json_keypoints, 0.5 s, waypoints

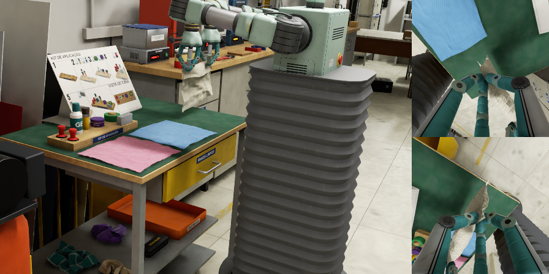R 529 -212 1028, 0 0 -100, -100 0 0, 0, tips 0 -12 145, 5 3 143, -6 4 144. L 520 -32 1029, 0 0 -100, 100 0 0, 6, tips 0 20 144, 6 4 147, -4 5 147. Base. Camera -467 1701 1382, 44 -85 -31, -88 -47 6
{"right": {"points": [529.3, -211.8, 1147.8, 539.2, -212.0, 1027.8, 518.8, -212.0, 1027.8], "thumb": [0.0, -12.1, 144.9], "index": [4.8, 2.9, 143.1], "middle": [-5.6, 4.1, 144.1]}, "left": {"points": [520.1, -31.8, 1149.3, 533.4, -31.5, 1029.3, 507.3, -31.5, 1029.3], "thumb": [0.0, 19.8, 144.2], "index": [5.7, 4.3, 146.9], "middle": [-4.2, 4.5, 146.8]}, "base": [0.0, 0.0, 0.000]}

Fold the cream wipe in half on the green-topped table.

{"right": {"points": [552.1, -207.7, 1139.8, 561.7, -208.0, 1019.8, 541.7, -208.0, 1019.8], "thumb": [0.0, 0.5, 138.2], "index": [-9.0, -4.8, 133.4], "middle": [8.6, -5.4, 133.7]}, "left": {"points": [545.2, -27.8, 1146.6, 566.5, -27.5, 1026.6, 524.3, -27.5, 1026.6], "thumb": [0.0, 11.3, 140.8], "index": [-20.2, 11.3, 129.8], "middle": [20.3, 12.0, 130.1]}, "base": [0.0, -0.2, 0.000]}
